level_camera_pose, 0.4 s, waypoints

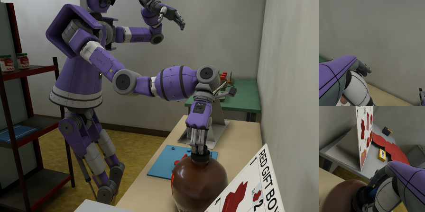R 123 344 661, 0 100 0, -45 0 -89, 34, tips 16 22 124, 24 72 125, 6 72 125, -10 43 56. L 57 -36 1190, 7 63 -78, -98 -11 -18, 96, tips 15 12 123, 21 -106 124, 4 -106 125, -13 -107 122. Base. Camera 572, 0 30 95, 100 1 0
R531586415500600500455500411034t500500500i500500500m500500500r500500500 L514491547507563422402489482096t500500500i500500500m500500500r500500500 B500500500

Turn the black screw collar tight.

R531586415500600500460500408038t499497500i500502500m500503500
